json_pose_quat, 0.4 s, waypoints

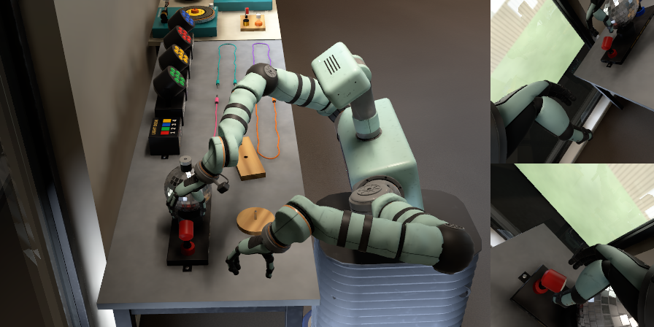R 566 139 153, -1 2 -100, 100 0 -1, 57, tips 13 4 104, 20 73 105, 6 74 106. L 408 409 211, 0 0 -100, -97 26 0, 57, tips 13 -4 105, 20 -73 105, 5 -74 105. Base. Camera 422 1344 1149, 0 -82 -57, -100 1 -1
{"right": {"position": [0.566, 0.139, 0.153], "rotation": [0.008, -0.707, -0.707, -0.004], "gripper": 0.057, "thumb": [0.013, 0.004, 0.104], "index": [0.020, 0.073, 0.105], "middle": [0.006, 0.074, 0.106]}, "left": {"position": [0.408, 0.409, 0.211], "rotation": [0.001, 0.608, -0.794, 0.001], "gripper": 0.057, "thumb": [0.013, -0.004, 0.105], "index": [0.020, -0.073, 0.105], "middle": [0.005, -0.074, 0.105]}, "base": [0.000, 0.000, 0.000]}

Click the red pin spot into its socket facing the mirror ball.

{"right": {"position": [0.485, 0.130, 0.188], "rotation": [0.008, -0.707, -0.707, -0.002], "thumb": [0.013, 0.004, 0.105]}, "left": {"position": [0.407, 0.409, 0.211], "thumb": [0.014, -0.004, 0.105]}}
